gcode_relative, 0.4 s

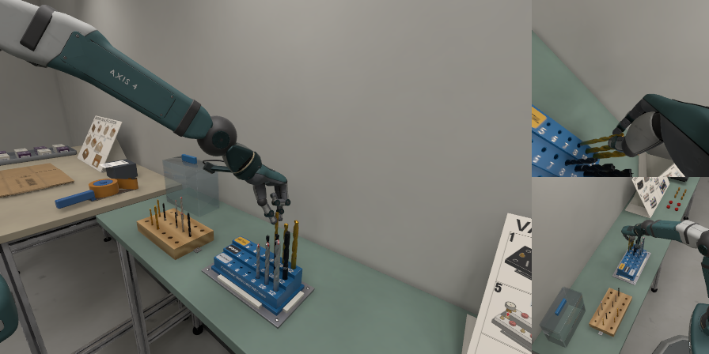R 511 -409 176, -5 -27 -96, 91 -42 7, 0, tips 15 36 124, 16 54 126, 7 44 65. Base. Camera 15 -613 460, 85 40 -33, 43 -90 2

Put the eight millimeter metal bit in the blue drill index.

G91 G1 X-0.6 Y1.0 Z-2.1
